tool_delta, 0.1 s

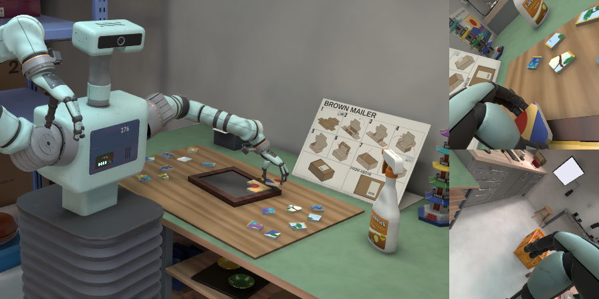R -308 369 1178, 0 100 0, 79 0 -61, 81, tips 13 -10 103, 18 89 104, 3 90 105. L 217 806 2063, 2 100 0, -96 2 28, 49, tips 13 -9 105, 18 -70 105, 4 -70 105. Base. Camera 874, 2 32 95, 100 -5 0

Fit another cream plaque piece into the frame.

R500500500500500500500 L499529499504501518485t500488499i500507499m500504499 B500500500
